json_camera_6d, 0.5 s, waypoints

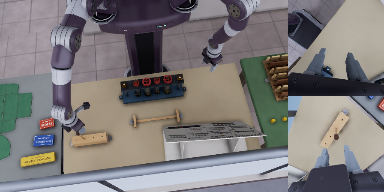R -300 146 1202, 6 39 92, -78 -55 29, 39. L 347 -164 1399, 5 40 92, 61 72 -35, 50. Base. Camera 2162, -5 -40 -91
{"right": {"position": [-0.300, 0.146, 1.202], "rotation": [-0.617, 0.738, -0.274, -0.785, -0.550, 0.285], "gripper": 0.039}, "left": {"position": [0.347, -0.164, 1.399], "rotation": [0.793, -0.574, 0.204, 0.606, 0.715, -0.347], "gripper": 0.050}, "base": [0.000, 0.000, 0.000]}

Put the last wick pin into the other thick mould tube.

{"right": {"position": [-0.320, 0.165, 1.210], "rotation": [-0.618, 0.734, -0.283, -0.785, -0.551, 0.284], "gripper": 0.039}, "left": {"position": [0.347, -0.164, 1.399], "rotation": [0.793, -0.574, 0.204, 0.607, 0.716, -0.346], "gripper": 0.050}, "base": [0.000, 0.000, 0.000]}
